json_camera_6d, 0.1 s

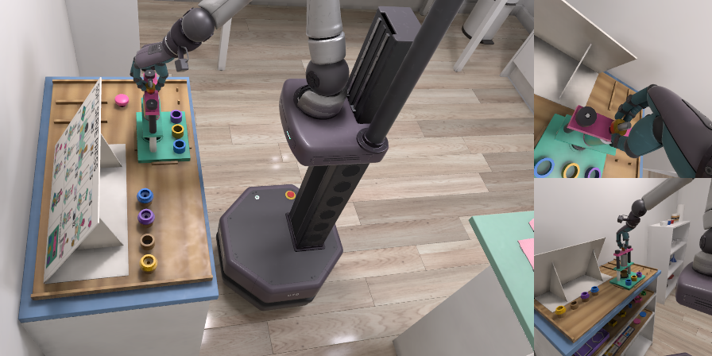R -311 -247 1227, -19 54 82, -98 -10 -16, 20, tips 14 27 124, 23 62 125, 6 63 126, -10 43 56, -22 42 51. Base. Camera 1116, 17 -58 -79
{"arm": {"position": [-0.311, -0.247, 1.227], "rotation": [0.004, 0.837, -0.547, -0.982, -0.099, -0.159], "gripper": 0.020, "thumb": [0.014, 0.027, 0.124], "index": [0.023, 0.062, 0.125], "middle": [0.006, 0.063, 0.126], "ring": [-0.010, 0.043, 0.056], "little": [-0.022, 0.042, 0.051]}, "base": [0.000, 0.000, 0.000]}

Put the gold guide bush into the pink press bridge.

{"arm": {"position": [-0.311, -0.246, 1.227], "rotation": [0.006, 0.833, -0.553, -0.985, -0.092, -0.149], "gripper": 0.005, "thumb": [0.015, 0.039, 0.121], "index": [0.022, 0.057, 0.124], "middle": [0.006, 0.058, 0.124], "ring": [-0.011, 0.042, 0.056], "little": [-0.021, 0.042, 0.051]}, "base": [0.000, 0.000, 0.000]}
